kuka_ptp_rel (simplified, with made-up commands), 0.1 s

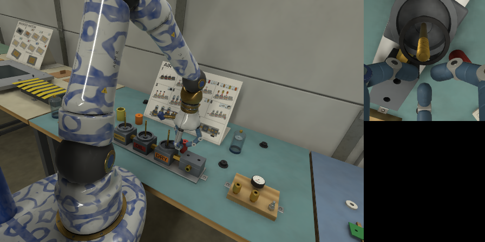R joints -20 14 -34 125 12 43 -22, 405 -66 74, 0 1 -100, 100 0 0, 17, tips 0 -17 132, 14 9 133, -15 9 132. Torso joints 508. Base. Camera -152 -301 510, 80 36 -48, 47 -87 13

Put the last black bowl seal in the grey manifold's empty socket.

PTP_REL {A1 -0.45, A2 -0.28, A3 0.08, A4 0.43, A5 -0.20, A6 -0.22, A7 0.62}
GRIP(17.2)
